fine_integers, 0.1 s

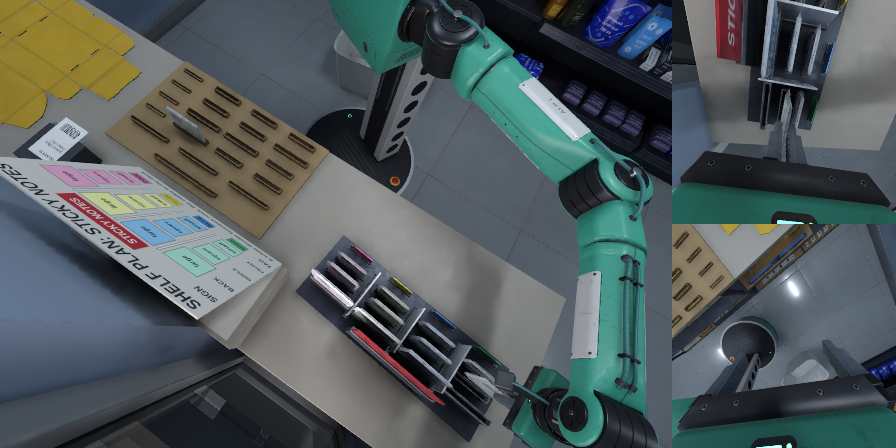R 378 -439 340, 0 0 -100, 0 -100 0, 110. L 342 873 172, 0 -1 -100, -94 -33 0, 7. Base. Camera 591 595 795, -23 -24 -94, -86 51 8
37770,-43872,34005,-31370,-17,24,11000,34204,87271,17185,25591,-18180,100,676,0,0,0

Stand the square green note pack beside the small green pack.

37756,-43869,34012,-31359,-16,27,11000,34108,88332,13811,25648,-18201,34,0,-2,-5,0
